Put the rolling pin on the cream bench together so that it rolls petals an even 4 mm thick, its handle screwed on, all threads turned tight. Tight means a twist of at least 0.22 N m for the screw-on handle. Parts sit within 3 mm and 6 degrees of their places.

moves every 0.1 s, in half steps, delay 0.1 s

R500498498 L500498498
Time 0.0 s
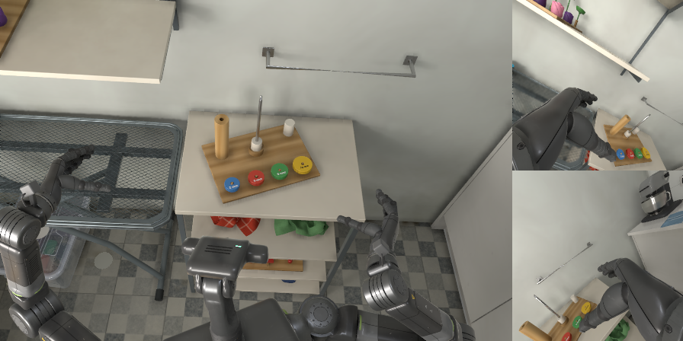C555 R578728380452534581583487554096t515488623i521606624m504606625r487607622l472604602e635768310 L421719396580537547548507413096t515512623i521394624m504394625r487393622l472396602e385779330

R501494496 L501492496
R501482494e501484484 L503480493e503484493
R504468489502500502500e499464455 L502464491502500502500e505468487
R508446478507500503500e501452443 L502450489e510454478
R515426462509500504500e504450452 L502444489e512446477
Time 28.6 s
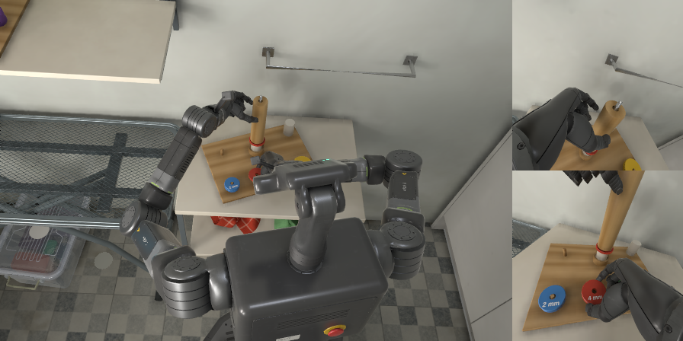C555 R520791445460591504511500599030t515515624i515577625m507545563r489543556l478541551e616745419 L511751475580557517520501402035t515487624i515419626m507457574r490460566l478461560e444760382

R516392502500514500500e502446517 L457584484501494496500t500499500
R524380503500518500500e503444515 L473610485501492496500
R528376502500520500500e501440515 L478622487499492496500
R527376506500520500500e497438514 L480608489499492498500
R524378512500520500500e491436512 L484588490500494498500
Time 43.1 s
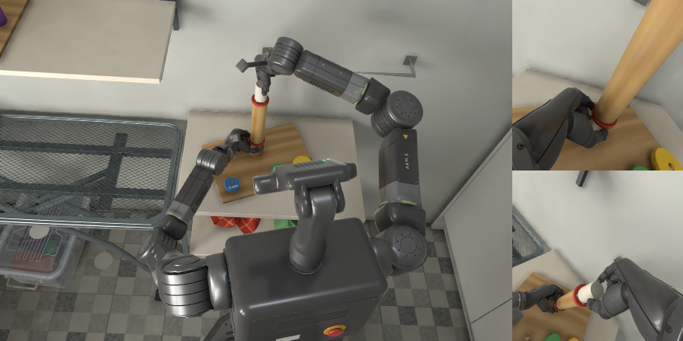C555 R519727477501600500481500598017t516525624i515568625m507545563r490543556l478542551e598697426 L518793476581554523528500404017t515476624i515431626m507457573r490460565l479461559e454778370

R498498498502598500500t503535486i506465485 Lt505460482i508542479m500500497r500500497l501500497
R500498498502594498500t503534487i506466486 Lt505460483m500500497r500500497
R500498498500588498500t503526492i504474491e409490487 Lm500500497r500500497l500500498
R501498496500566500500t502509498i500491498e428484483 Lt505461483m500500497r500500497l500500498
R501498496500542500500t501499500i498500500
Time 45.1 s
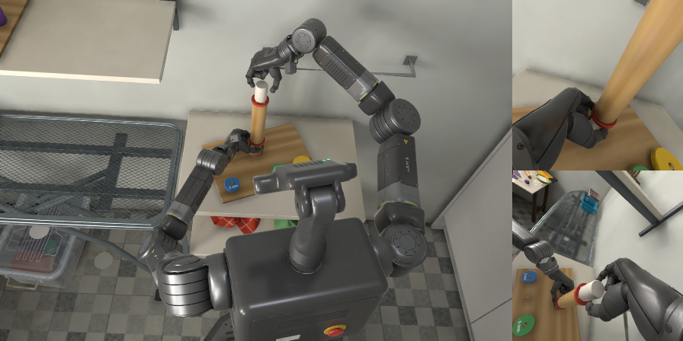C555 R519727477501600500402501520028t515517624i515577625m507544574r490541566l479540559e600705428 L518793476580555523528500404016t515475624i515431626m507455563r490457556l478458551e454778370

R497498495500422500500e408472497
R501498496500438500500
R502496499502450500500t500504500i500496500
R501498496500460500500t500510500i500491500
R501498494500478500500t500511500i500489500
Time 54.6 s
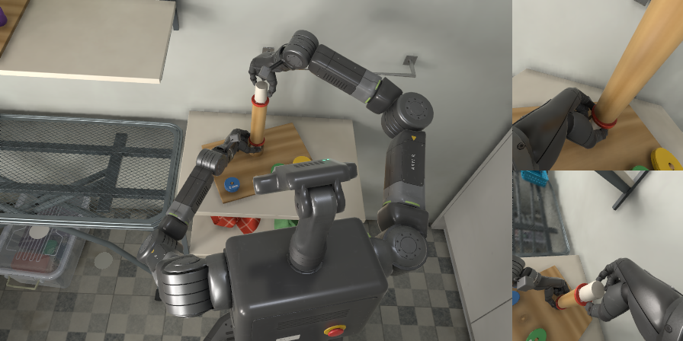C555 R519727476501600500425501567028t515517624i515576625m506543574r490540566l479539559e604697425 L518793476581555523528500404017t515475624i515431626m507455563r490457556l478458551e454778370

R500498498500390500500
R500498498500390500500
R499498496500402500500
R499498496500420502500
R499498498502434500500t500502500i500498500
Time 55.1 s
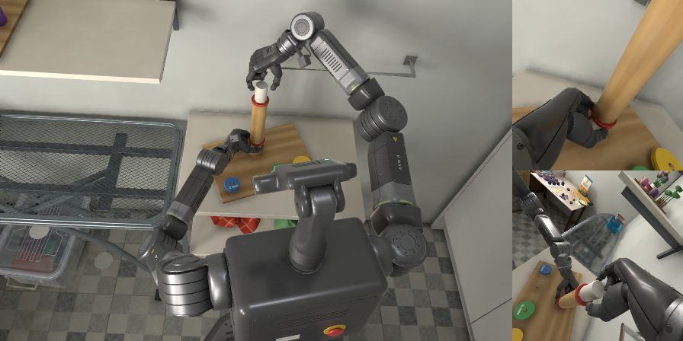C555 R519727477501600500401501485028t515517624i515576625m506543574r490540566l479539559e591704428 L518793476581554523528500404017t515475624i515431626m507455563r490457556l478458551e454778370

R500498498502452500500t500508500i500492500
R500498498500468498500t500512500i500488500
R503498497500480498500t501509499i501491499m500500499r500500499l500500499e406468470
R501500496500494498500t502521494i503479494m500500497r500500497l500500498e466488488
R503500497502510500500t503535486i506466485l500500497
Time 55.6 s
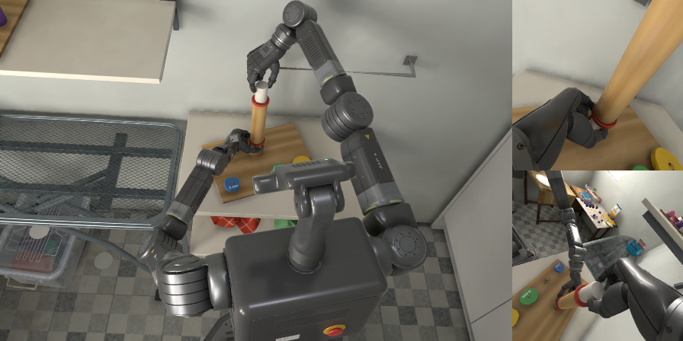C555 R518727477501600500411500454017t516524624i515570626m506544573r490540565l479539558e567697423 L518793476581554523528500404017t515475624i515431626m507455563r490457556l478458551e454778370

R507500497502528500500t503538484i506463483m500500497r500500497
R507500495500542500500t504540482i508460481m500500497r500500497l501500498
R503498495500550500500m500500497r500500497l501501498
R500498498500564500500t504540482m500500497r500500497l501501498
R500498498500584500500i508460481m500500497r500500497l500500498
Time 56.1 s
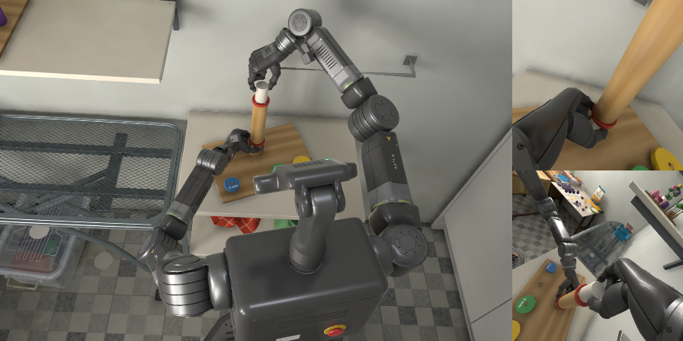C555 R519727477501600500402501482015t515526624i514569625m506544569r490540561l479540555e585703428 L518793476581555523528500404017t515475624i515431626m507455563r490457556l478458551e454778370

R500498498500590502500m500500497l500500498
R501498496501572502500t504539483i507461482m500500497r500501498l500500498
R499498496501550502500t504538484i507462483m500500497l500501498
R499498498500538500500
R499498498500536500500m500501498r499501499
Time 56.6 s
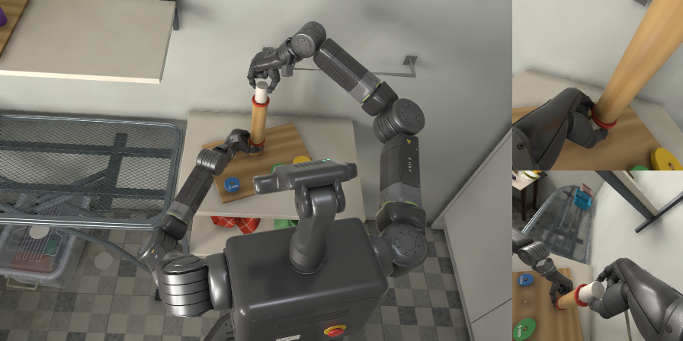C555 R519727476500600501408500540016t514526624i516569625m506544564r491541557l479541552e602704427 L518793476581555523528500404016t515475624i515431626m507455563r490457556l478458551e454778370

R500498498500536500500
R500498498500536500500 Lt506460482
R500498498500536500500t505537484i506463483r500501499l500501499
R498498498500536500500e501478496
R500498498500538500500
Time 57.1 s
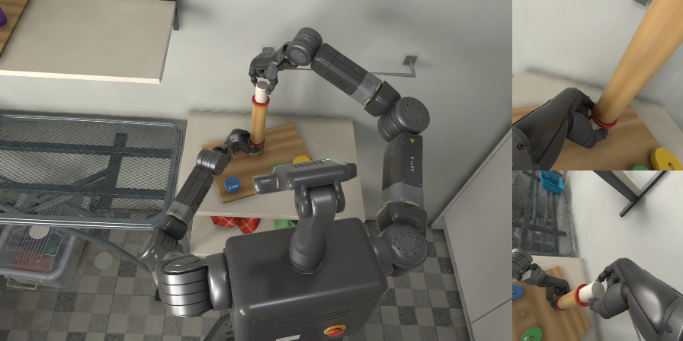C555 R519727477501600500424500566016t514526624i515569625m506545562r490542556l478542551e604702426 L518793476581554523528500404016t515475624i515431626m507455563r490457556l478458551e454778370

R500498498500538500500
R500498498500536500500i507464484r500501500
R498498498500536500500t505537485
R498498498500546498500t505536485i507464485
R499498496500574498500
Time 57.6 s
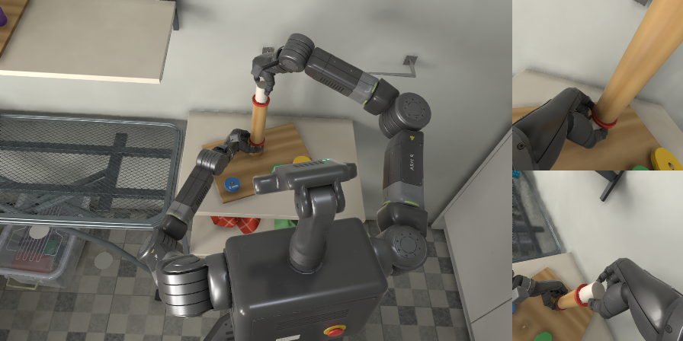C555 R519727477500600499449501586016t514525624i514569625m506545562r490543556l478542551e603698426 L518793476581555523528500404016t515475624i515431626m507455563r490457556l478458551e454778370

R499498496500602498500i507465485
R499498498502616500500e412456492
R499498498502610499500t504535486i506466486
R500498498502580499500
R500498498500550500500
